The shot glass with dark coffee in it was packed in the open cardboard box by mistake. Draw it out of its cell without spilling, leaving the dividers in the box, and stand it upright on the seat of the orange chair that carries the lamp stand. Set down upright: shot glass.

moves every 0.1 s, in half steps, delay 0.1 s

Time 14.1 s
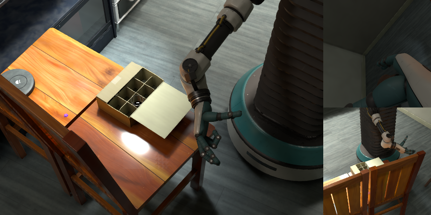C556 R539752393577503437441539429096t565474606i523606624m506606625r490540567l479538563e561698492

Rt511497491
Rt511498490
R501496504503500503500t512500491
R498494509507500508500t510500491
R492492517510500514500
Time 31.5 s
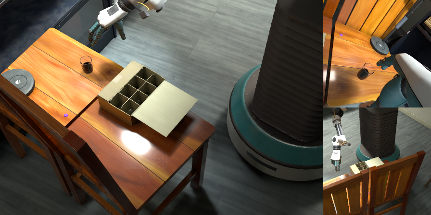C556 R446781521482598492409480463096t515488623i524606624m507606625r490540566l479539560e541710574

hold
hold
hold
hold
hold
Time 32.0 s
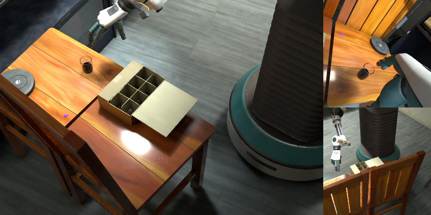C556 R446781521482598492409480463096t515488623i524606624m507606625r490540566l479539560e541710574

hold
hold
hold
hold
hold
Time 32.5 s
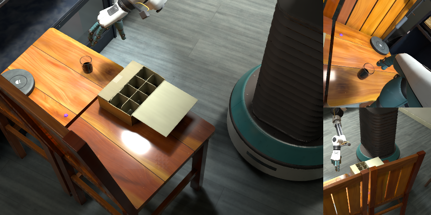C556 R446781521482598492409480463096t515488623i524606624m507606625r490540566l479539560e541710574

hold
hold
hold
hold
hold
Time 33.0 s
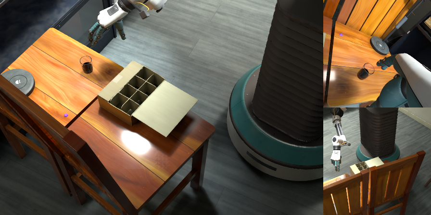C556 R446781521482598492409480463096t515488623i524606624m507606625r490540566l479539560e541710574

done
